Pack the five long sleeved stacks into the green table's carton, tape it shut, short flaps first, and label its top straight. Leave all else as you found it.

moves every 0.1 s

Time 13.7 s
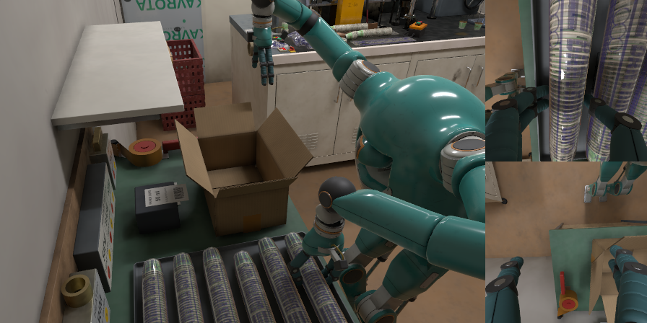C534 R517613548500600500523500403126t500425646i512574647m488574647e561588598 L540676393488599497404488476048t500533646i512467647m488467647e595603339

Lt500495499i500504499m500504499
Lt500492498i500506499m500506499
Lt500491497i500507498m500507498
Lt500490498i500508499m500508499
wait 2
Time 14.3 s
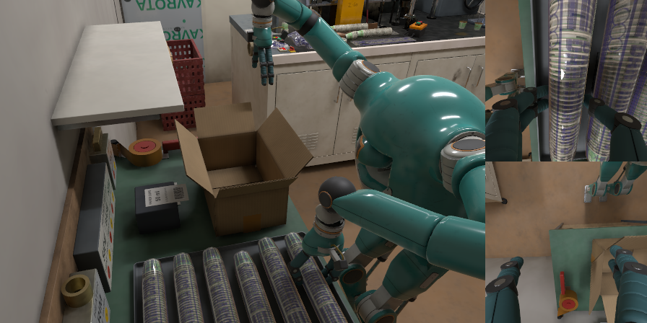C534 R517613548500600500523500403126t500425646i512574647m488574647e561588598 L540676393488599497404488476046t500531645i512468647m488468647e595603339

L502488498
L504475495
L504464493
L503458492
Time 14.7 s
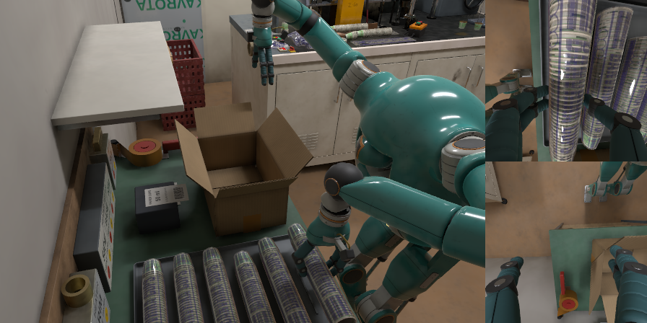C534 R517613548500600500523500403126t500425646i512574647m488574647e561588598 L541667391488599497404488476046t500531645i512468647m488468647e599599338

L500452492e513481501
L497449493500500500500
L495447494499500501500
L495447494
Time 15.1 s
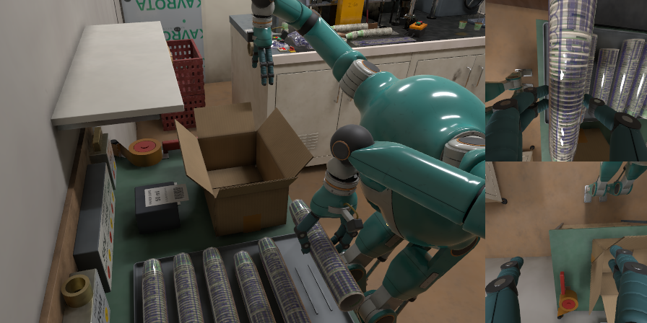C534 R517613548500600500523500403126t500425646i512574647m488574647e561588598 L540642387487599497404486476046t500531645i512468647m488468647e603592339

L495446494
L494447496
L489451507500500501500e483485510
L484459520e471483516
